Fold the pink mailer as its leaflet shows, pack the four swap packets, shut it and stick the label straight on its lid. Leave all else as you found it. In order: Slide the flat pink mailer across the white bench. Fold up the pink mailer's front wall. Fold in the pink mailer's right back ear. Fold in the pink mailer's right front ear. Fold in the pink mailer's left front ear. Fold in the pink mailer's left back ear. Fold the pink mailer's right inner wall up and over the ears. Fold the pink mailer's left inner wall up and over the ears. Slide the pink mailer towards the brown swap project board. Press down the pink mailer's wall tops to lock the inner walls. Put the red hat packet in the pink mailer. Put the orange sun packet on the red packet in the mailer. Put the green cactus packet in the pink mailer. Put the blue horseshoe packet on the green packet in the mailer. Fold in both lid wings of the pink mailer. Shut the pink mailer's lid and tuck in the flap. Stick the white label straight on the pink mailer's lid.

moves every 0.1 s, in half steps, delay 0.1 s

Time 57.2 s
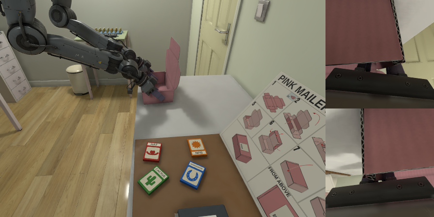C536 R500620433566574509484503599013e393536395 L491619489564573523488480597028e379536487

L502500499480500497494
L501500497480500497500
L502500499487500498494
hold
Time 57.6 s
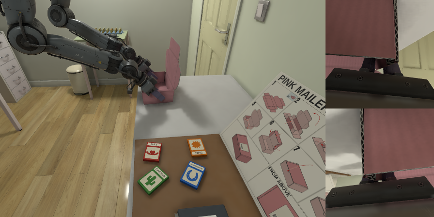C536 R500620433566574509484502599013e393536395 L491619489566574513487494599017e376536490

L501500497500500500494
hold
L501500497500500500495
hold
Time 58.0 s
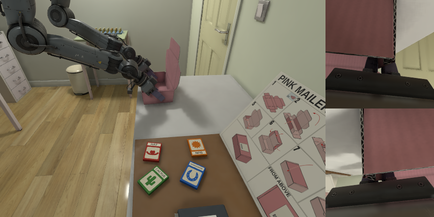C536 R500620433566574509484502599013e393536395 L491619489566574512487495599013e376536490

B501492497
B503477492
B506461486
B507451483
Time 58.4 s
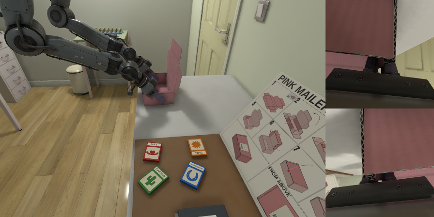C536 R502620426567574508486502599013e394536391 L493619482566574511488496599013e378536486

B508448482
B507452483
B505462487
B503477492
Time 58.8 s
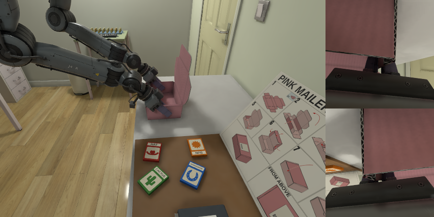C536 R508620398567574504491502600013e397536370 L502619455566574507493496600013e386536466

B501492497
hold
hold
hold
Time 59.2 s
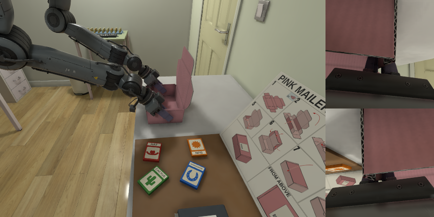C536 R508620394567574504492503600013e398536364 L503619450566574506494497600013e389536460

hold
hold
R500506500498502501509 L498508501500500500509
R500512500497504499500 L498516501502500499500
R500516500496504500500 L499524503504502500500
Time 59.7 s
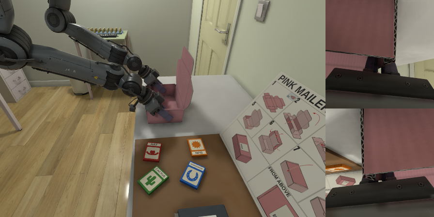C536 R508620394567574503492502600013e398536365 L503619450566574506494497600013e388536461

R500522500493504499500 L498532501
R500524500 L498530501504502500509
R500522500496504497510 L498526501503502501510
R500524500496504497507 L498524501504500498507
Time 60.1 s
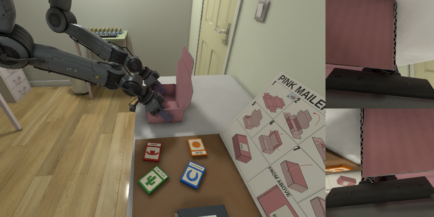C536 R508621394566575501493504600015e398536366 L503621450566575507495496600015e390536461

R501522502 L500522500503500496500
R501524502 L500524500
R501526502499502494500 L501526502
hold
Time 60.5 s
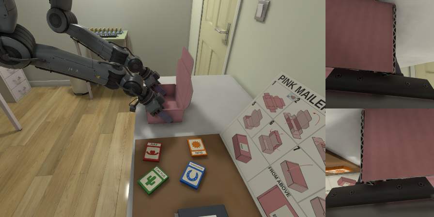C536 R508622394565576500494505600022e399536366 L503622450564576506495496600022e390536461

L501524502
hold
hold
hold
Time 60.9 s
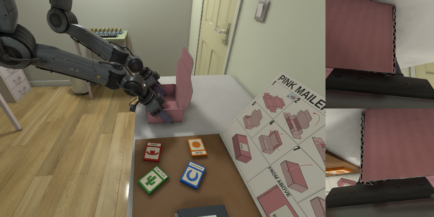C536 R507623394564577501494504600022e399536366 L503622450564577506495496600022e390537461

hold
hold
hold
hold
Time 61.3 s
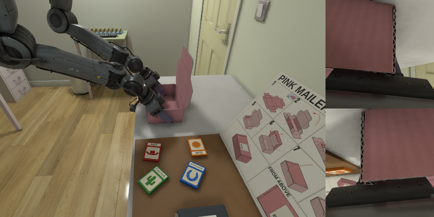C536 R507623394564577501494504600022e399536366 L503622450564577506496496600022e390537461

hold
hold
hold
hold
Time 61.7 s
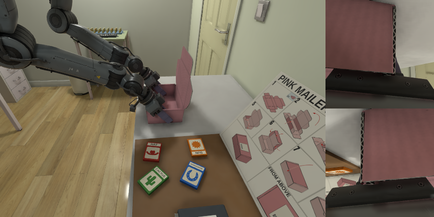C536 R507623394564577501494504600022e399536366 L503622450564577506496496600022e390537461

R494486501501502506500 L496488502499498507500
R485452501502504521500 L489454501496498522500
R485422501503504528500e494498489 L491422500495498528500
R483418498503500530500e508502477 L490418503495500530508
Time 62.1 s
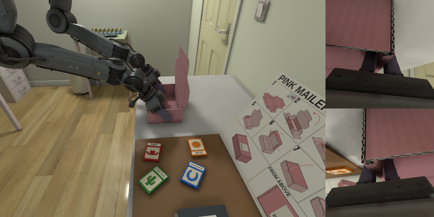C536 R506618394556583501494503600022e398536367 L501618450556583505495497600022e390537460

R486432482499490528500 L489430506497508529500
R486452474498480522540 L487446518503518526500
R489474463496470514540 L488464529508528519500
R492492455496466509540 L490476532509534513500
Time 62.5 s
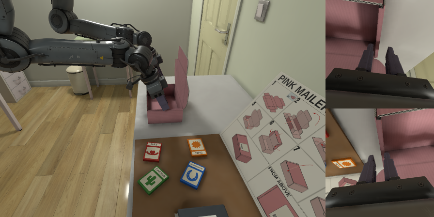C536 R502604391538593504487501599022e399537361 L499603452537593501502498600030e392538463

R490506451495464507540 L489482535508534511500
R487510455496462505540 L490482537509534509500
R487510455496462505538 L491482534509536509500
R484512454496464505500 L491484534510536510500
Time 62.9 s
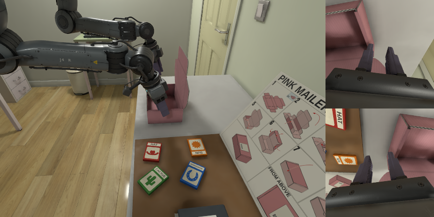C536 R500603381531595510460503592044e396536358 L497598460529596500528492596030e393539472

R487512455496464505500 L494484535510534510500
R487512455496464505500 L492482536509534509500
R487512455494464506500 L491482534507534510500
R487512455494462506500 L489484531507532510500
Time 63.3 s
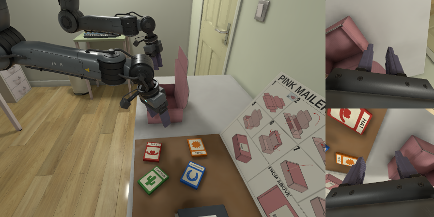C536 R497606370524596514436504577068e395536363 L495593467522598500553488584030e394539477

R487512455497462506500 L496492518506520506500
R485512456497464506500 L499498507
R487512455496464505500e527508495
R488510452494464506500e528508489
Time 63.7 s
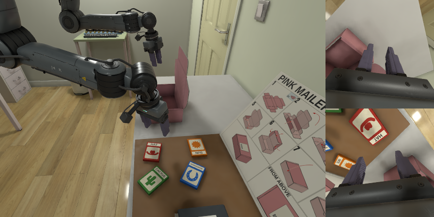C536 R494608361515598516417504556068e399537366 L494591472517599501566488574030e394539478

R486510453494464506500
R488512456496462505500
R485512456495462507500
R488510456496466505500
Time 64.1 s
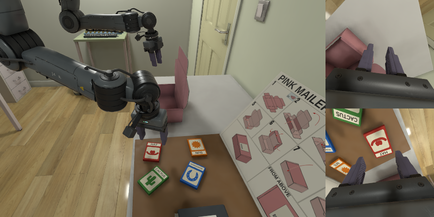C536 R491610350507599515405502530068e405538364 L494591472517598501566488574030e394539478

R493506474497480504500
hold
R500500500500500500500
hold
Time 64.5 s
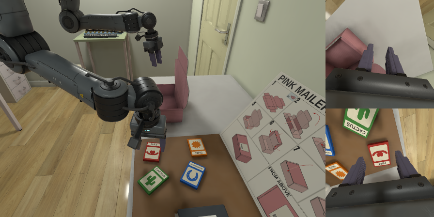C536 R489612344501599514401500514068e409539363 L494591472517598501566488574030e394539478

hold
hold
hold
R503502501
hold
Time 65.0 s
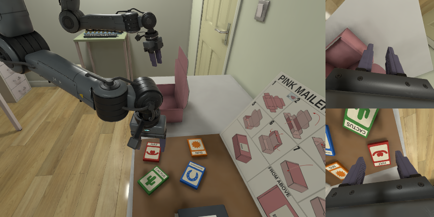C536 R489612344502599514401500514068e409539363 L494591472517599501566488574030e394539478

hold
hold
R506526511500500500497
R509552520500500500496
R503558514
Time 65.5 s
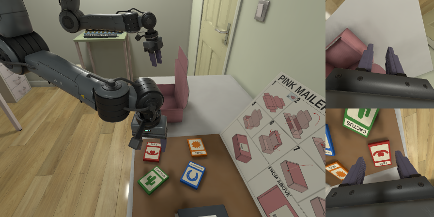C536 R490614346502599514401500514068e409539360 L494591472517598501566488574030e394539478

R498550505
R498528501
R500508500
hold
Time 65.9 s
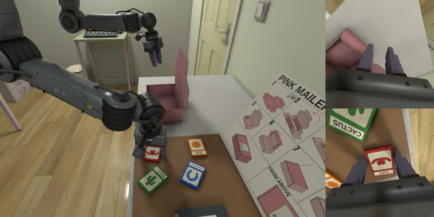C536 R490624347502599514401500514064e408539351 L494591472517599501566488574030e394539478

R500500500500500500497
R500500500500500500496
R500500500500500500497
hold
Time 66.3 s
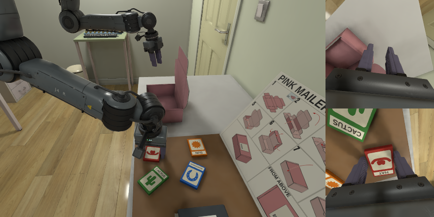C536 R490624347502599514401500514060e408539351 L494591472517599501566488574030e394539478

R500500500500500500497
hold
R500500500500500500497
hold
R501494502
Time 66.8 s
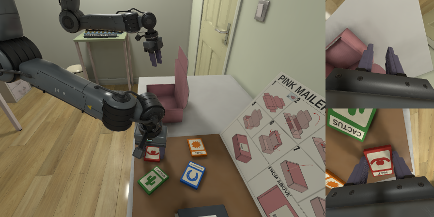C536 R490624347502599514401500514054e408539351 L494591472517599501566488574030e394539478

R503456510
R508422523500498500500
R515428553500496500500
R524450583500494500500
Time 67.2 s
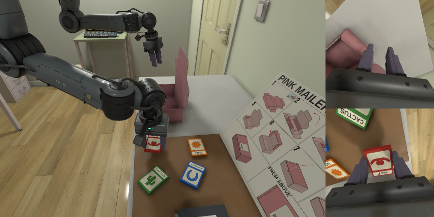C536 R492613351502599514401500513054e408539358 L494591472517599501566488574030e394539478

R528462599500492500500
R526468599500494500500
R522474601500494500500
R517482604500492500500
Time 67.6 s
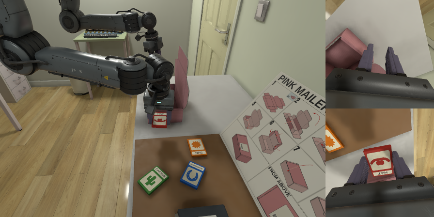C536 R497605372501599514400500509054e410539362 L494591472517599501566488574030e394539478

R510492608500492500500
R501498608500494500500
R498502607502494499500
R498504607503492501500
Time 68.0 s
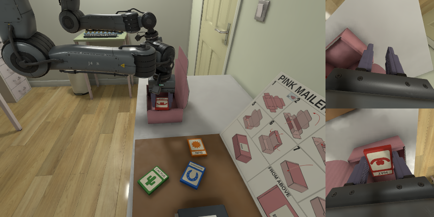C536 R499604396501599513400500503054e415540359 L494591472517598501566488574030e394539478

R501502608501492502500
R500500611500492500500
R499502609502494499500
R499502600502494499500
